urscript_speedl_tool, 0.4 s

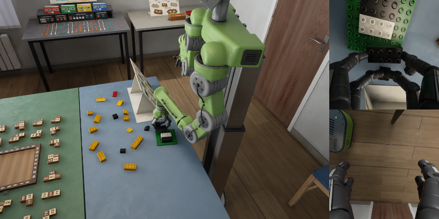R 167 954 1621, 0 100 0, -39 0 92, 126, tips 18 -74 147, 18 74 147, -18 74 147, -18 -74 147. L -2 1025 1046, 0 100 1, -95 0 -31, 57, tips 18 37 146, 18 -36 146, -18 -6 139, -18 6 139. Base. Camera 1074, 2 65 76, 100 -2 0

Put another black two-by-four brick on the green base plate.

speedl(in_tool([0.000, 0.000, 0.000, 0.00, 0.00, 0.00]), a=5) # right
rq_move(0) # right
set_thumb([0.000, 0.000, 0.000]) # right
set_index([0.000, 0.000, 0.000]) # right
set_middle([0.000, 0.000, 0.000]) # right
set_ring([0.000, 0.000, 0.000]) # right
speedl(in_tool([-0.007, -0.025, -0.030, 0.00, 0.00, 0.15]), a=5) # left
rq_move(170) # left
set_thumb([0.000, 0.000, 0.000]) # left
set_index([0.000, 0.000, 0.000]) # left
set_middle([0.000, 0.000, 0.000]) # left
set_ring([0.000, 0.000, 0.000]) # left
set_base([0.000, 0.000, 0.000])
